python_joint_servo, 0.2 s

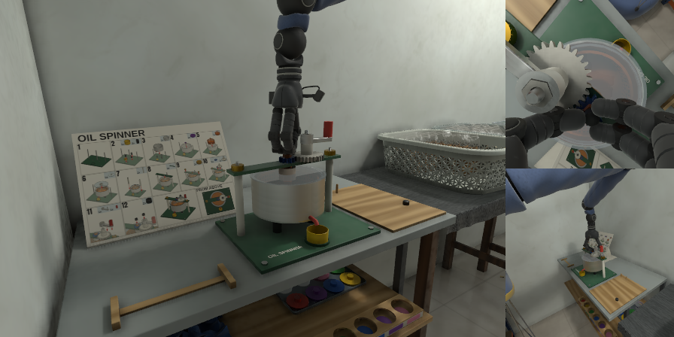R joints 108 27 -118 103 -64 12 56, 767 -97 200, 0 6 -100, -31 95 5, 4, tips 0 -16 158, 15 11 160, -15 11 159. Torso joints 749. Base. Camera 348 505 353, 65 -72 -25, -75 -66 -4
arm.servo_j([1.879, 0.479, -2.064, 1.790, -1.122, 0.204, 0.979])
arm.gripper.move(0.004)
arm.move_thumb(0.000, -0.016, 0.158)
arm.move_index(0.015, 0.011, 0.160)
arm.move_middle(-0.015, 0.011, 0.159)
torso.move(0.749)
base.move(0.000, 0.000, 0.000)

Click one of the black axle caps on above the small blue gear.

arm.servo_j([1.882, 0.479, -2.062, 1.790, -1.124, 0.208, 0.980])
arm.gripper.move(0.000)
arm.move_thumb(0.000, -0.014, 0.157)
arm.move_index(0.015, 0.009, 0.159)
arm.move_middle(-0.015, 0.009, 0.158)
